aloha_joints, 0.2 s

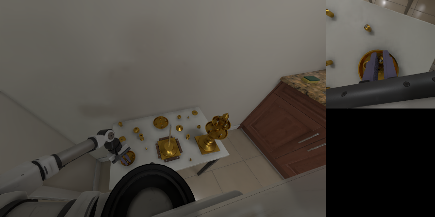R joints -82 96 125 119 76 66 121, 492 139 40, -35 -24 -91, -55 84 -1, 12. Torso joints 668. Base. Head -14 48. Camera 247 -19 738, 65 -16 -74, -25 -97 0
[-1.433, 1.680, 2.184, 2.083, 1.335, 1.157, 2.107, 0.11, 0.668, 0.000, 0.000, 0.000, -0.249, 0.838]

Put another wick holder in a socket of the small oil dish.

[-1.429, 1.670, 2.195, 2.074, 1.345, 1.150, 2.108, 0.00, 0.668, 0.000, 0.000, 0.000, -0.250, 0.839]
